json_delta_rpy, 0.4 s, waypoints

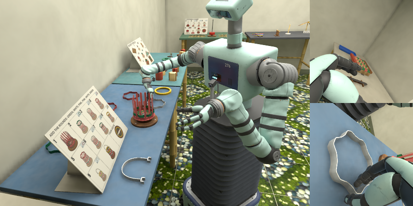R 274 -464 20, 27 -1 -96, 5 100 0, 26, tips 17 24 105, 18 53 105, 3 73 105. L 503 199 295, 80 -58 -15, -58 -81 -3, 81, tips 13 10 103, 18 -89 104, 3 -89 105. Base. Camera 841 657 641, -43 -78 -46, -86 50 -5

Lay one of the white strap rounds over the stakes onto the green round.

{"right": {"position": {"x": -0.2, "y": 0.1, "z": -2.8}, "rotation": {"roll": 0.0, "pitch": 0.0, "yaw": -0.1}, "grip": 0.31, "thumb": {"thumb_x": -0.6, "thumb_y": 3.5, "thumb_z": -0.5}, "index": {"index_x": -0.1, "index_y": -0.6, "index_z": -0.4}, "middle": {"middle_x": -0.1, "middle_y": 0.3, "middle_z": -0.1}}, "left": {"position": {"x": 0.0, "y": -0.1, "z": 0.0}, "rotation": {"roll": -0.1, "pitch": -0.1, "yaw": 0.0}}}
